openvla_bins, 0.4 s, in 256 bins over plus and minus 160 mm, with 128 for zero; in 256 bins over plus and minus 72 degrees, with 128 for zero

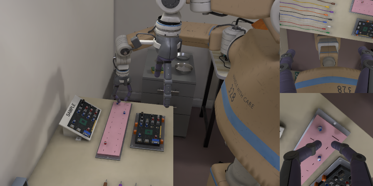R -89 33 1408, -4 85 53, 88 -21 41, 19, tips 0 -18 146, 0 17 147. L 58 -18 737, -6 84 54, -11 -54 84, 126, tips 0 75 146, 0 -74 147. Base. Camera 848, 6 -84 -54

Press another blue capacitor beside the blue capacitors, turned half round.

111 127 138 129 115 121 38 128 128 128 128 128 128 128 128 128 128 128 128 255 128 128 128 128 128 128 128 128 128
